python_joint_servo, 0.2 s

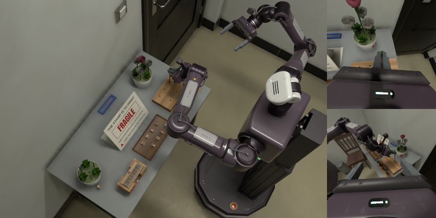R joints -12 67 56 124 -76 42 -101, 397 -268 1141, 41 83 -38, 87 -48 -13, 110. L joints 95 10 -95 92 -67 -42 -26, 598 -73 943, 74 -14 -66, -18 -98 0, 3. Torso joints 650. Base. Camera 165 786 2565, 19 -37 -91, -84 -53 3
right.servo_j([-0.213, 1.169, 0.986, 2.157, -1.335, 0.732, -1.763])
right.gripper.move(0.110)
left.servo_j([1.650, 0.178, -1.655, 1.604, -1.165, -0.727, -0.446])
left.gripper.move(0.003)
torso.move(0.650)
base.move(0.000, 0.000, 0.000)

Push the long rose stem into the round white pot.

right.servo_j([-0.213, 1.169, 0.985, 2.159, -1.333, 0.731, -1.760])
left.servo_j([1.709, 0.232, -1.584, 1.648, -1.269, -0.672, -0.411])
left.gripper.move(0.001)
